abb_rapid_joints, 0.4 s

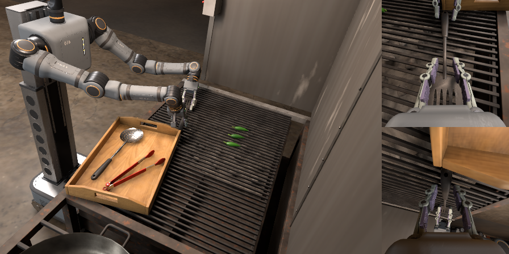R joints 64 -20 31 16 -86 -89, 658 87 36, 5 45 -89, -96 -24 -17, 38. L joints 37 26 62 73 -94 100, 619 250 24, 21 -76 -61, -97 -26 0, 34. Torso joints 676. Camera 1083 -987 869, -26 76 -59, 91 40 11
T_ROB_R: MoveAbsJ [64.3,-19.8,31.0,16.4,-85.6,-88.9], vmax, fine, tool0;
T_ROB_R: g_MoveTo 38.4;
T_ROB_L: MoveAbsJ [37.2,25.6,61.6,72.9,-94.2,100.1], vmax, fine, tool0;
T_ROB_L: g_MoveTo 34.4;
Set_torso [676.4];

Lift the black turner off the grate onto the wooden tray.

T_ROB_R: MoveAbsJ [64.5,-19.5,28.8,16.7,-83.6,-89.4], vmax, fine, tool0;
T_ROB_L: MoveAbsJ [39.2,24.9,58.2,72.1,-95.2,97.8], vmax, fine, tool0;
